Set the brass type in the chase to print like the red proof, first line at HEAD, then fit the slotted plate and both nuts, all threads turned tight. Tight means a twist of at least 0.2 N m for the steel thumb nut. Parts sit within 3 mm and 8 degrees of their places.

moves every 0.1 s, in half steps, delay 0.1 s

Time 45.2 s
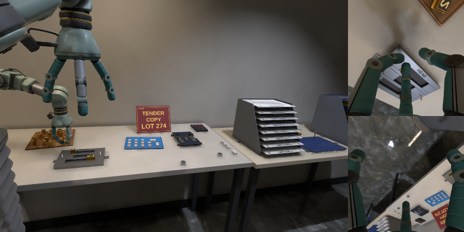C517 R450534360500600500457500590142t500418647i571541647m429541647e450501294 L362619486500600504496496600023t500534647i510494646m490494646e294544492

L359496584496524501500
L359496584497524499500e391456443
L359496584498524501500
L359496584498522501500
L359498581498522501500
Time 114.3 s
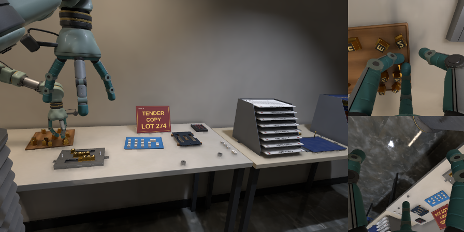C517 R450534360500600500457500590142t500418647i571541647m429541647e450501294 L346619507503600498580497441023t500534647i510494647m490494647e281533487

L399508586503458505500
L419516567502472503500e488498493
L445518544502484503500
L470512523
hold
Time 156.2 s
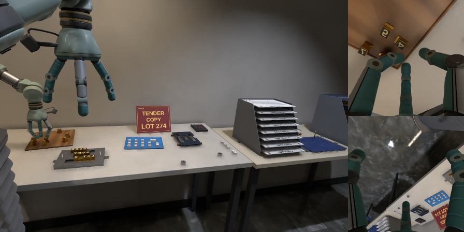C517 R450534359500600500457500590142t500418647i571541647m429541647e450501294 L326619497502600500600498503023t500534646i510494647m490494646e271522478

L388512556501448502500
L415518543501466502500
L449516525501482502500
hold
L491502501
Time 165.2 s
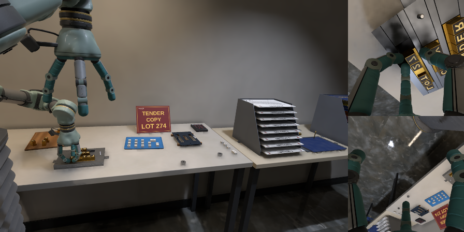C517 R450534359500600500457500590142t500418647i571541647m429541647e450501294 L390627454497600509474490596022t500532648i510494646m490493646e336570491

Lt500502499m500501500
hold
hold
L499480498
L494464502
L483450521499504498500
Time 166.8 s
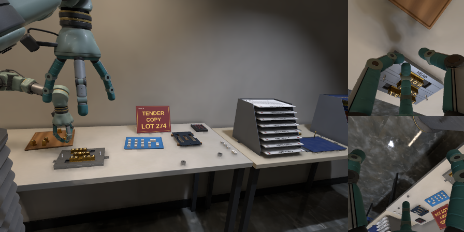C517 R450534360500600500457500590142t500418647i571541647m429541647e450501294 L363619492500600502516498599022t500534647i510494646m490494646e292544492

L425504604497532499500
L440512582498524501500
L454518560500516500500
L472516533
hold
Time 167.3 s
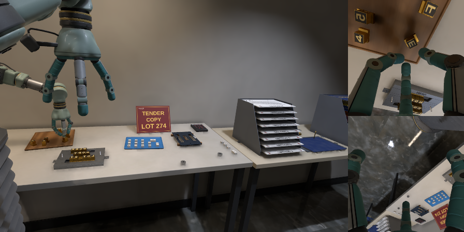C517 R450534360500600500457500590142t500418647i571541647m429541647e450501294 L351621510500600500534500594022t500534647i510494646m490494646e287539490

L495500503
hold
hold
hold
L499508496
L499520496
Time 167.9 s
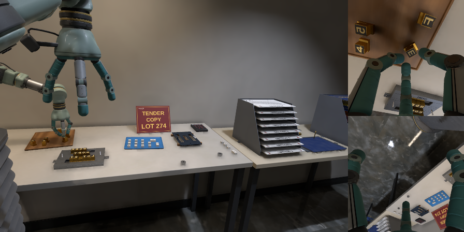C517 R450534360500600500457500590142t500418647i571541647m429541647e450501294 L349623512500600500535500594022t500534647i510494646m490494646e286539489

L499530496
L499530496
L499524496
L499516496
L499508498
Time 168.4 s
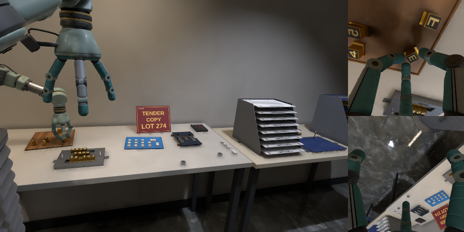C517 R450534360500600500457500590142t500418647i571541647m429541647e450501294 L349628512500600500535500594022t500534647i510494646m490494646e288541490

hold
hold
hold
Lt500490500i492505497m508505497
Lt500485500
Lm507504497
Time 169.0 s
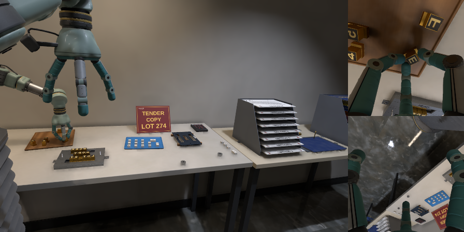C517 R450534360500600500457500590142t500418647i571541647m429541647e450501294 L349629512500600500535500594013t500528648i507496645m493496646e288541490

Lt500485498i494503497m506503496
Lt500479495i491507494m510506493
Lt500476491i488510490m512510490
Lt500473487i487514489m514513489
Li488516489m512515489
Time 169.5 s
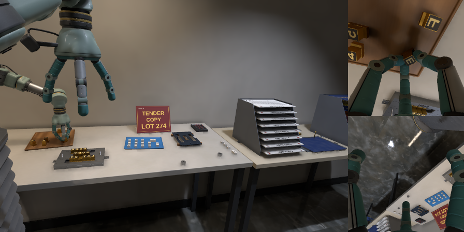C517 R450534360500600500457500590142t500418647i571541647m429541647e450501294 L349629512500600501535499594011t500522649i506493645m494493645e288541490

Li489518489m511517489
hold
hold
L498480497
L498460497
L501422497
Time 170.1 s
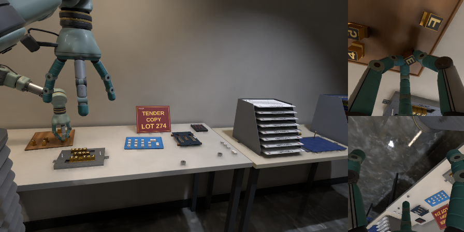C517 R450534360500600500457500590142t500418647i571541647m429541647e450501294 L349627512500600500535500594011t500522649i506494645m494494645e287540490

L501400497
L499414496
L498446497
hold
hold
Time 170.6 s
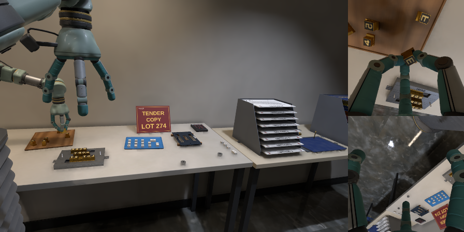C517 R450534359500600500457500590142t500418647i571541647m429541647e450501294 L349614511500600500535500594011t500522649i506494645m494494645e284536488

hold
hold
L520496484501526502500
L543496471503552501500
L567498457503588498500
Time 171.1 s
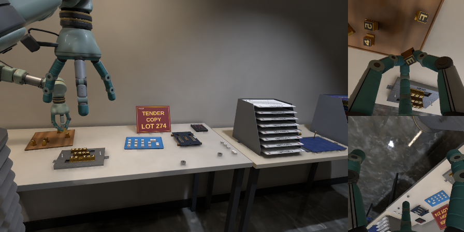C517 R450534360500600500457500590142t500418647i571541647m429541647e450501294 L351614510500600500545500589011t500522649i506494645m494494645e286538489

L581498452503612498500
L583498448502628496500
L583496451504636495500
L578496452503638493500e560540517
L577496453501638494500e562534516
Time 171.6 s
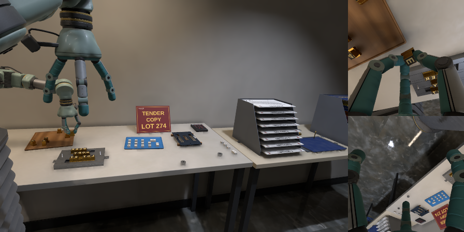C517 R450534360500600500457500590142t500418647i571541647m429541647e450501294 L368614501503600501596497527011t500522649i506494645m494494645e296546493

L577496453501638494500
L577496453498638494500
L580496453498638494500
L581496452497636495500
L583500451497628495500
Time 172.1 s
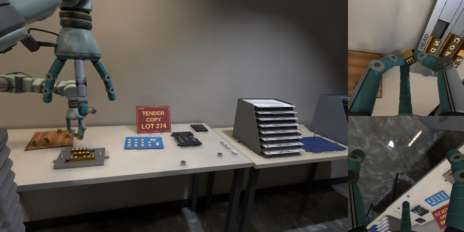C517 R450534360500600500457500590142t500418647i571541647m429541647e450501294 L383614492505600495578493438011t500522649i506494645m494494645e310552495

L578504452498616497500
L570512457498590497500
L556516465499564498500
L535512476499536498500
L517506486
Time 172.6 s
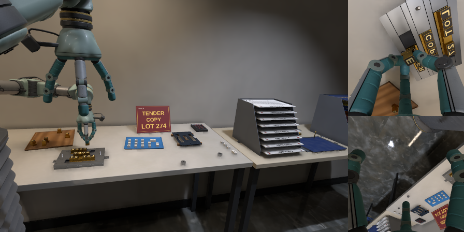C517 R450534360500600500457500590142t500418647i571541647m429541647e450501294 L397617484503600491529490405011t500522649i506494645m494494645e325556496

L506500494
hold
hold
hold
L501516497
L501534497497500499500
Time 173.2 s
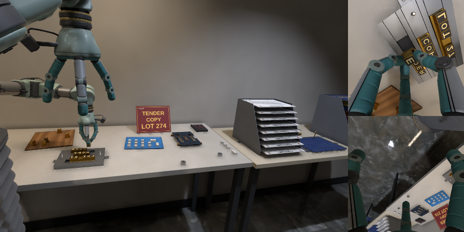C517 R450534360500600500457500590142t500418647i571541647m429541647e450501294 L398617484503600491526490404011t500522649i506494645m494494645e326557496

L499544496
L498538497
L498526497
L496518498
L496512498
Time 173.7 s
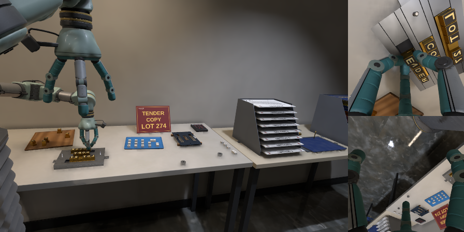C517 R450534360500600500457500590142t500418647i571541647m429541647e450501294 L398624484503599489526489404011t500522649i506494645m494494645e326560495

L494510499
L496504498
hold
hold
hold
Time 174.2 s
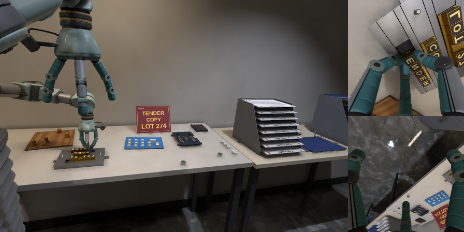C517 R450534359500600500457500590142t500418647i571541647m429541647e450501294 L397627484503599489526489404011t500522649i506494645m494494645e325561495

Lt500513499i506497500m494497500
Lt500509496i508496499m492496499
Lt500509496i507495499m493495499
Lt500514498i504497501m497497501
Lt500507501i499501502m501501502
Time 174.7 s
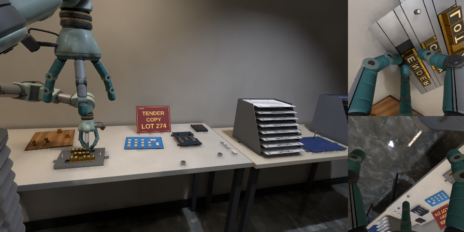C517 R450534360500600500457500590142t500418647i571541647m429541647e450501294 L397627484503599489526489404029t500535645i513490644m487490644e325561495

Lt500501501i498503502m502503502
Lt500496502
Lt500494502i498502500m502502500
Lt500497501
Lt500500499i499501500m501501500
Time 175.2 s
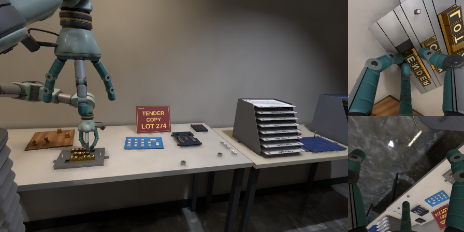C517 R450534360500600500457500590142t500418647i571541647m429541647e450501294 L397627484503599489526489404023t500533648i510493646m490493646e325561495

Lt500502499
L499498498
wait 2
L498480497
L493462497
L471450503501494502500
L438452508501486502500
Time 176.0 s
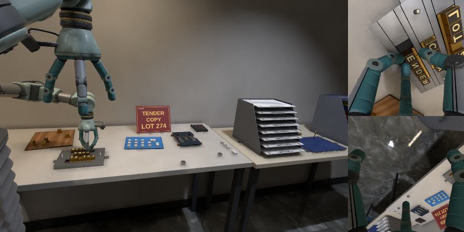C517 R450534360500600500457500590142t500418647i571541647m429541647e450501294 L397624484503599489526489404022t500534647i510494646m490494646e324559495

L397466516503476501500
L366480520504466502500
L347490524506458501500
L341494525505452504500
L339496527505448504500
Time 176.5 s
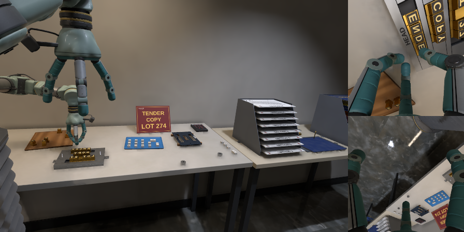C517 R450534360500600500457500590142t500418647i571541647m429541647e450501294 L378619487504600492542491410022t500534647i510494646m490494646e306552495

L341496525506446506500
L340496524506446506500
L341496525506448506500e389414440
L341496525503448505500
L343496524503452505500
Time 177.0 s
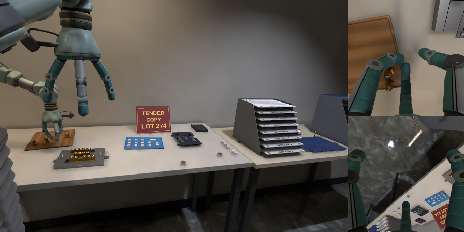C517 R450534360500600500457500590142t500418647i571541647m429541647e450501294 L346619493503600497571496430022t500534647i510494646m490494646e280534486

L351500523503456505500
L366504520503464505500
L395514516502474503500
L421518512501484502500
L454516507
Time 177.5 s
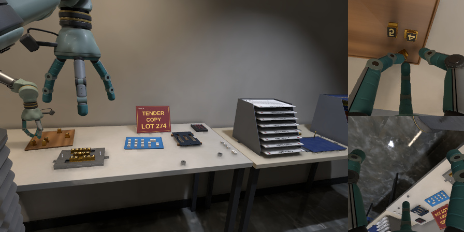C517 R450534359500600500457500590142t500418647i571541647m429541647e450501294 L317620499500600500589500454022t500534647i510494646m490494646e264521473

hold
L492502498
hold
hold
hold
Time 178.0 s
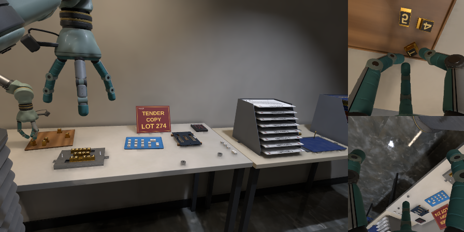C517 R450534360500600500457500590142t500418647i571541647m429541647e450501294 L312622500500600500590500456022t500534647i510494646m490494646e263521472

L501508497
L501520497
L501528497
L501530497
L499524498
L499516498
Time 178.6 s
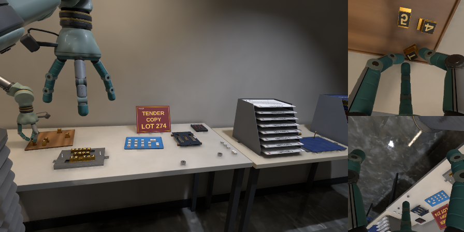C517 R450534360500600500457500590142t500418647i571541647m429541647e450501294 L312627500500600500590500456022t500534647i510494646m490494646e265523474

hold
hold
hold
hold
Lt500485500i492505496m508505496
hold
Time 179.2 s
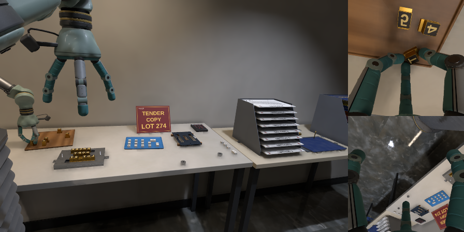C517 R450534360500600500457500590142t500418647i571541647m429541647e450501294 L312629500500600500590500456022t500534647i510494646m490494646e265523474

Li494504497
Lt500485497i493506496m507506496
Lt500480494i489509493m511509493
Lt500478493i488511492m512511492
Lt500475490i488513490m512513491
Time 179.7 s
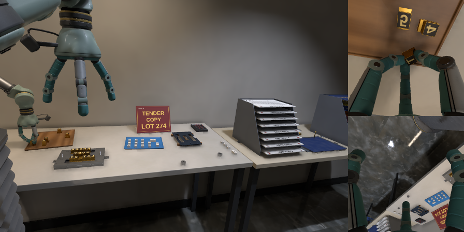C517 R450534359500600500457500590142t500418647i571541647m429541647e450501294 L313629500500600500590500456011t500523649i506494646m494494645e265523474

Lt500473486i488516489m512516489
Lt500472486i489517489m511517489
hold
hold
L498482497
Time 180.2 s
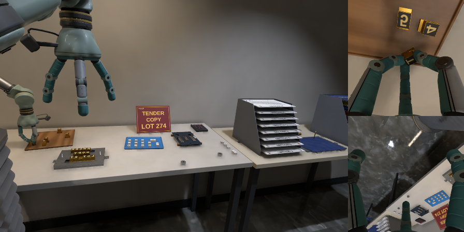C517 R450534360500600500457500590142t500418647i571541647m429541647e450501294 L313629500500600500590500456011t500523649i506494646m494494646e265523474

L498460497e489492488
L501424497
L501400497
L501414497
L499446496
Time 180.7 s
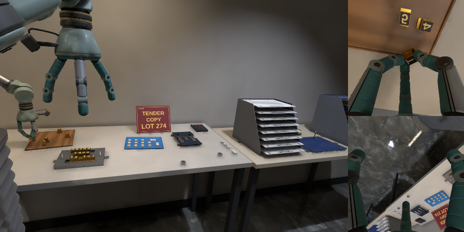C517 R450534360500600500457500590142t500418647i571541647m429541647e450501294 L312618500500600500590500456011t500523649i506494646m494494646e262518469

hold
L499492498
hold
hold
L529496493500508500500
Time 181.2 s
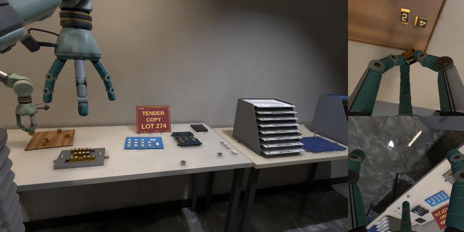C517 R450534360500600500457500590142t500418647i571541647m429541647e450501294 L313614500500600500590500456011t500523649i506494646m494494646e261517469

L563496486500514500500
L609498479499526498500
L639498476498534497500e564560570
L658498473497542495500
L664498471497546495500
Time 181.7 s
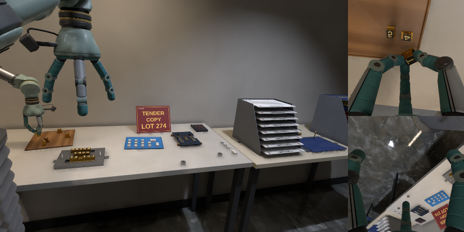C517 R450534359500600500457500590142t500418647i571541647m429541647e450501294 L326614497500600499584499446011t500523649i506494646m494494646e268521476

L664496471497550495500
L664496471497552495500
L666496470497554495500
L666496470497552495500
L666496470495550496500e657598539
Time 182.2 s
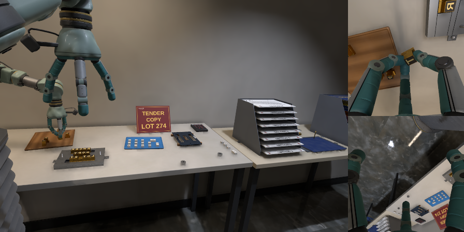C517 R450534360500600500457500590142t500418647i571541647m429541647e450501294 L359614492502600496561495421011t500523649i506494646m494494646e288540490

L664496471495548496500e665582526
L655498472496542498500
L639502474498536497500
L612512477499526498500
L583518483499516498500
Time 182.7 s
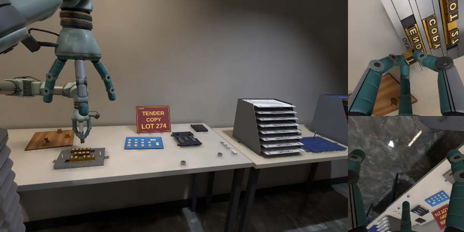C517 R450534360500600500457500590142t500418647i571541647m429541647e450501294 L391614487502600492534491406011t500523649i506494646m494494646e319557496

L548514489
L523508494
hold
hold
hold
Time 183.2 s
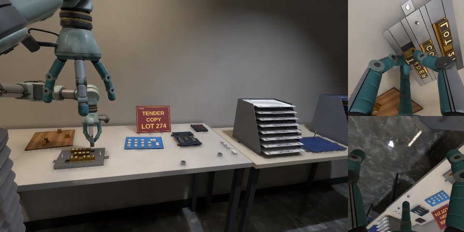C517 R450534360500600500457500590142t500418647i571541647m429541647e450501294 L402617485502600491527490404011t500523649i506494646m494494646e330560495

L499496498500502500500
hold
hold
hold
L497516495502498499500
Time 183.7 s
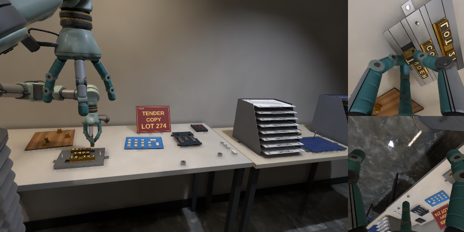C517 R450534360500600500457500590142t500418647i571541647m429541647e450501294 L402617485502600491526490404011t500523649i506494646m494494646e330560495

L497536495504498499500
L497546495
L497540495
L499528498
L499520498
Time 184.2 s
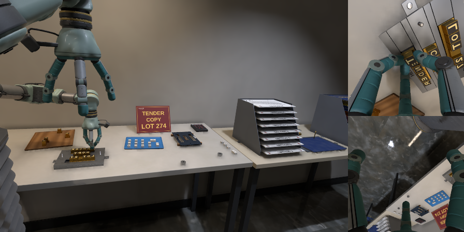C517 R450534360500600500457500590142t500418647i571541647m429541647e450501294 L402625485502600492527492404011t500523649i506494646m494494646e330563494

L499512498
L499510498
hold
hold
hold
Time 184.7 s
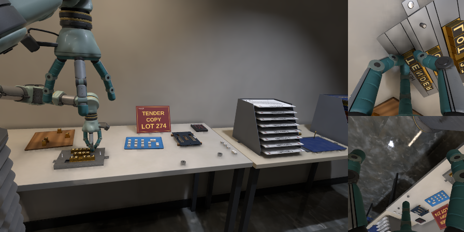C517 R450534359500600500457500590142t500418647i571541647m429541647e450501294 L402627485502600492527492404011t500523649i506494645m494494645e330564494

Lt500512500i504498500m496498500
Lt500512498i507496500m493496500
Lt500509496i507495499m493495499
Lt500513498i504497501m495497501
Lt500505500i500501501m500501501
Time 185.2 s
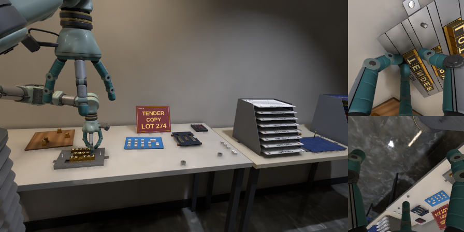C517 R450534360500600500457500590142t500418647i571541647m429541647e450501294 L402627485502600492527492404028t500535646i512490645m488490645e330565494

Lt500500501i498503502m502503502
hold
Lt500496500m502502500
Li499501500
hold
Li500501500m500501500
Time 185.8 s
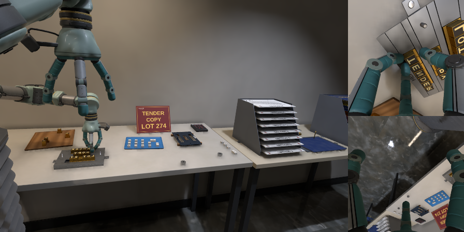C517 R450534360500600500457500590142t500418647i571541647m429541647e450501294 L402627485502600492527492404023t500534647i510494647m490493646e330565494

hold
hold
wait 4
L498478497
L493462497
L469448504
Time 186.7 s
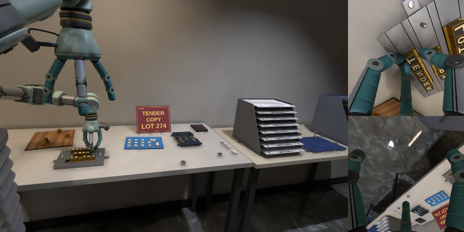C517 R450534360500600500457500590142t500418647i571541647m429541647e450501294 L402627485502600492527492404023t500534647i510494647m490494647e330564494

L436450512500498500500
L395464523503496501500
L363480530504494502500
L345490535506494501500
L339494537504492502500
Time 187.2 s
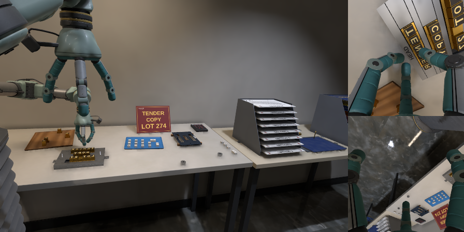C517 R450534359500600500457500590142t500418647i571541647m429541647e450501294 L389619488502600494528493404023t500534647i511494647m490494647e316557495

L337496538506492501500
L338496535505492504500
L338496535505492504500
L339496534505494504500
L347498534504494502500
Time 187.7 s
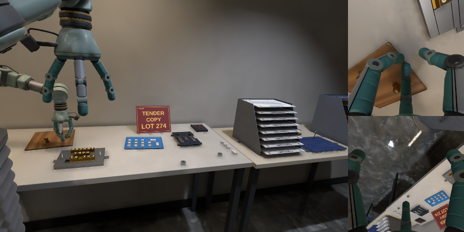C517 R450534360500600500457500590142t500418647i571541647m429541647e450501294 L357619496501600497533497406023t500534647i510494647m490494647e288541490

L362504531504494502500
L389512525
L417518517
L451516509503498501500
hold
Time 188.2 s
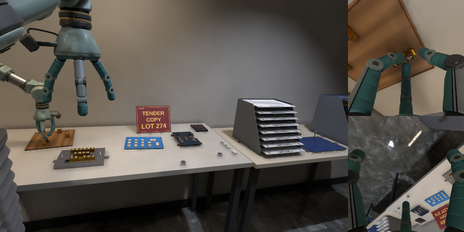C517 R450534359500600500457500590142t500418647i571541647m429541647e450501294 L331621502500600499537499407023t500534647i510494647m490494647e274525481

hold
hold
L498498497
hold
L498504497
L499514498
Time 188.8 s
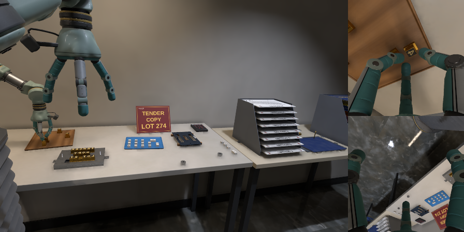C517 R450534360500600500457500590142t500418647i571541647m429541647e450501294 L328623503500600500537500407023t500534647i510494647m490494647e273524480

L499524498500498500500
L499528498
L499526498
L501520497e504520507
L501512497
